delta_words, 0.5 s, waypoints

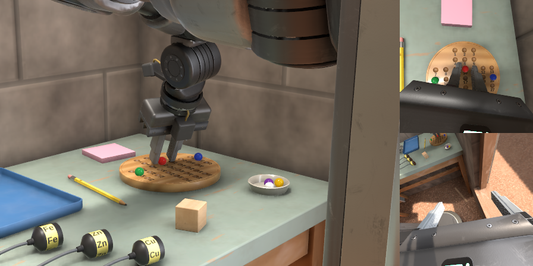R 587 139 591, -48 65 59, 77 0 64, 110. L -61 325 1069, -23 87 43, 88 0 48, 23. Camera 360, 0 26 97, 100 -1 0

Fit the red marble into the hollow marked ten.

R right 0 L left 1 up 13 near 1 open 40
